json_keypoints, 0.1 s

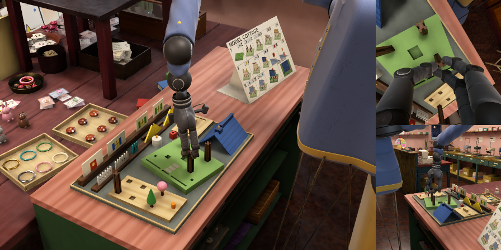R 518 89 116, -13 7 -99, -57 81 13, 0, tips 0 -12 175, 15 17 178, -15 -4 173. Camera 95 1303 1107, 27 -78 -57, -94 -33 0
{"arm": {"points": [534.3, 81.1, 234.4, 524.0, 81.1, 114.4, 512.7, 97.4, 117.1], "thumb": [0.0, -12.2, 174.8], "index": [15.2, 17.0, 178.4], "middle": [-15.2, -3.6, 172.8]}}

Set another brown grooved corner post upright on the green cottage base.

{"arm": {"points": [534.7, 81.9, 227.4, 524.4, 81.9, 107.5, 513.0, 98.3, 110.1], "thumb": [0.0, 9.2, 163.1], "index": [15.2, -7.1, 168.4], "middle": [-15.2, -10.0, 169.6]}}
